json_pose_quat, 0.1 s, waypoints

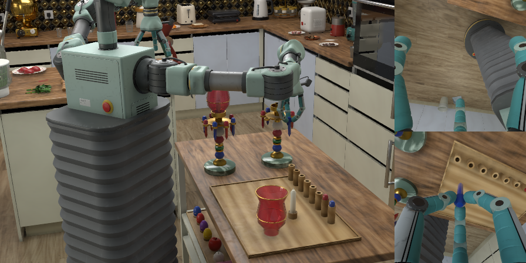R 404 -497 265, 0 0 -100, -79 -62 0, 14, tips 0 -15 146, 12 7 146, -14 8 146. L 432 135 449, 0 0 -100, 0 -100 0, 142, tips 0 82 147, 71 -41 147, -71 -41 147. Base. Camera -1266 -1237 883, 77 53 -34, 55 -83 -4
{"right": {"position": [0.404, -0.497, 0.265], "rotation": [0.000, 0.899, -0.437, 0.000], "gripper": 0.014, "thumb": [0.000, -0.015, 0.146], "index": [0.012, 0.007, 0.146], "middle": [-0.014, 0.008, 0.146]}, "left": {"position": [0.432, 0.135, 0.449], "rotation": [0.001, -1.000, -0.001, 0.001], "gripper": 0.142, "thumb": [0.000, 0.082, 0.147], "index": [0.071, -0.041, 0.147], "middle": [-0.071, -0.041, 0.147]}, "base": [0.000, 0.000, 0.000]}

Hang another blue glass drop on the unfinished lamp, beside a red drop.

{"right": {"position": [0.431, -0.462, 0.280], "rotation": [-0.002, 0.891, -0.454, -0.002], "gripper": 0.001, "thumb": [0.000, -0.010, 0.144], "index": [0.005, 0.002, 0.142], "middle": [-0.006, 0.003, 0.142]}, "left": {"position": [0.432, 0.135, 0.448], "rotation": [0.000, -1.000, -0.001, 0.001]}}
